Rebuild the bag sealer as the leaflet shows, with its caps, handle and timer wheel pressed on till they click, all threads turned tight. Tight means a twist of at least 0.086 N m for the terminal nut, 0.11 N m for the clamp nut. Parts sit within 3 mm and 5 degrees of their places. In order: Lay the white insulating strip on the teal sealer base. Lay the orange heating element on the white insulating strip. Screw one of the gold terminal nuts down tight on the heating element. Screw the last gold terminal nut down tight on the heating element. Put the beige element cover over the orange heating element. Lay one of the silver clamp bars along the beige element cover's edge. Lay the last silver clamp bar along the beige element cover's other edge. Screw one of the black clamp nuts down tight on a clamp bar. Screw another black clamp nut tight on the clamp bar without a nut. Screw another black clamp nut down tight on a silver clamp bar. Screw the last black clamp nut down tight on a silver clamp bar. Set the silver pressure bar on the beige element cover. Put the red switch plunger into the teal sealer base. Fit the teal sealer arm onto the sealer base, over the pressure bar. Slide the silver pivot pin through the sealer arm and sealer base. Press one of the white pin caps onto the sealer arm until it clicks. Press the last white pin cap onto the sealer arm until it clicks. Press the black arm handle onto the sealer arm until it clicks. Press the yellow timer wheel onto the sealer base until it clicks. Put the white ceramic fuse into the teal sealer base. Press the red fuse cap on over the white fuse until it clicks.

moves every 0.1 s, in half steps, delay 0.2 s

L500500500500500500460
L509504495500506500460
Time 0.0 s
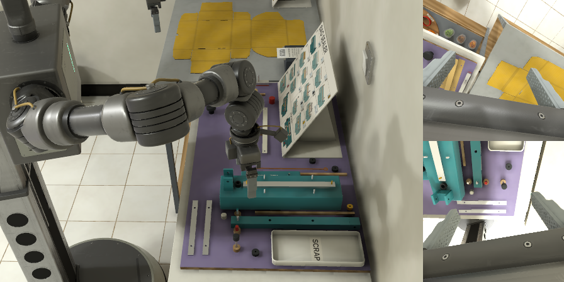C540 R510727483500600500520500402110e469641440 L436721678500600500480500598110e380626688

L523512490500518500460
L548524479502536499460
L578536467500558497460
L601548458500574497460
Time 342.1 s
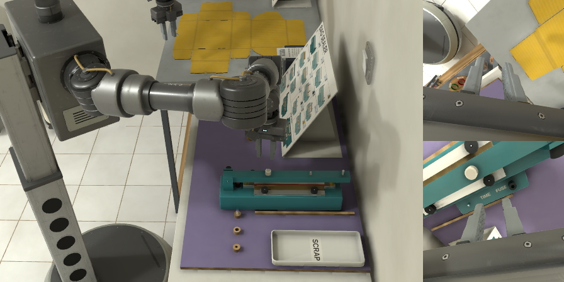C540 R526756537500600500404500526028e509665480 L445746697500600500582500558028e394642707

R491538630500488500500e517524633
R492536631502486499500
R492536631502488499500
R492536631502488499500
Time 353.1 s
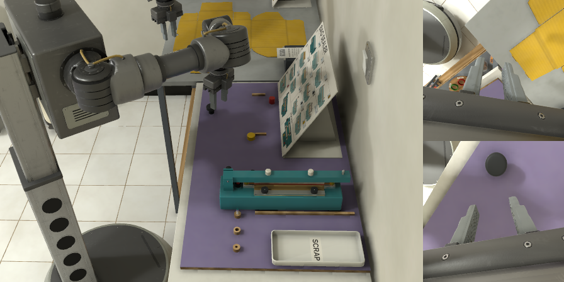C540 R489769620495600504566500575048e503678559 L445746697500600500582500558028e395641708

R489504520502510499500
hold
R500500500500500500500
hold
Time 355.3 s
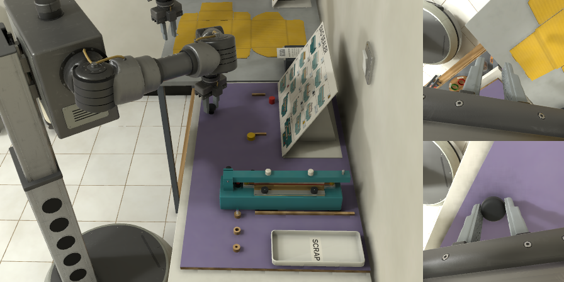C540 R483783629495600505575500567034e495689570 L445746697500600500582500558028e395641708

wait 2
R500482500
R505466493500502500500
R526456469500518500500
R550456441501536502500
R573460416501550502500
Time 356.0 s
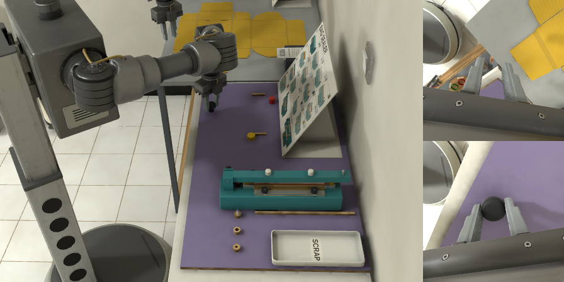C540 R484779629496600505575500566034e496687570 L445746697500600500582500558028e395641708

R582468405498556501500e554476400
R587472401498560501500e548464400
R585472403500560500500e542462395
R584472401500560500500e536476398
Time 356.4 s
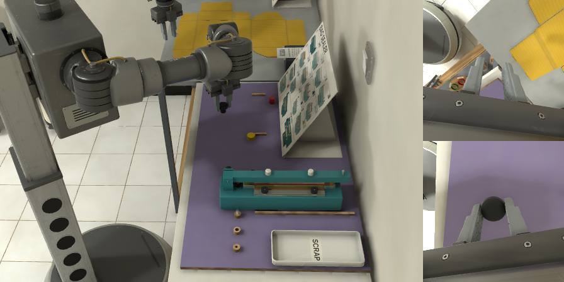C540 R497771614497600507592500540034e506683552 L445746697500600500582500558028e395641708

R585470400498560501500e526478398
R585472400498560501500e520470406 Le498500501
R587472401500560500500e513466412 Le498502501
R585472403500558500500e508470414
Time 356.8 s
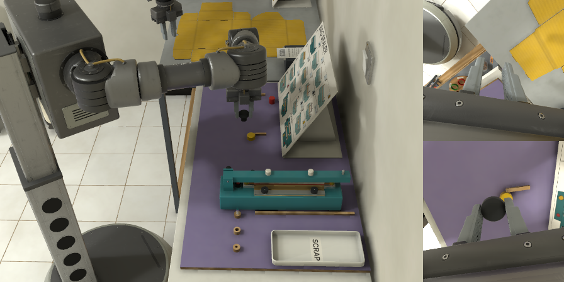C540 R514766593500600507600500497034e514677531 L445746697500600500582500558028e395641708

R587470401500560500500e502472419
R582472402499558498500e498468430
R585472400499560498500e496476435
R585470403500558500500e494482441
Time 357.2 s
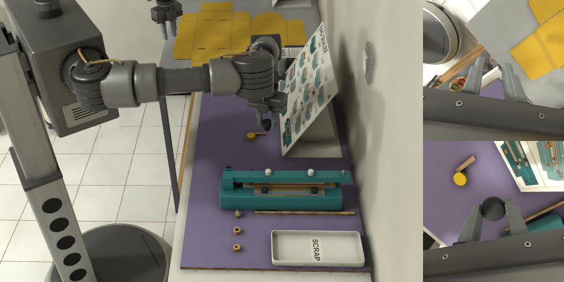C540 R532760573503600507590501456034e516670513 L445746697500600500582500558028e395641708

R585472400500560500500e494480450
R582474400498560501500e494480466
R585470403500560500500e495478476
R582472402499558498500
